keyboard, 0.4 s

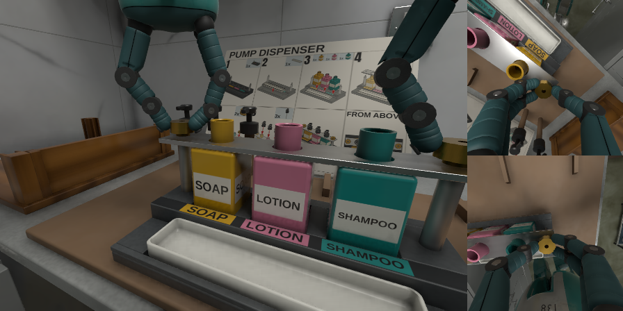R 155 30 143, 0 100 0, 88 0 -47, 18, tips 0 -18 145, 12 17 146, -12 18 146. L -60 30 237, 0 100 0, -98 0 -20, 18, tips 0 18 145, 12 -17 146, -12 -18 146. Base. Head 4 17. Camera 166, 0 30 95, 100 0 0

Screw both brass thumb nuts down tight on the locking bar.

R> d1 r1 w1 e47 j1 x15 L> d1 w2 e48 x15 thumb 0 1 0 index 0 -1 1 middle 0 -1 1
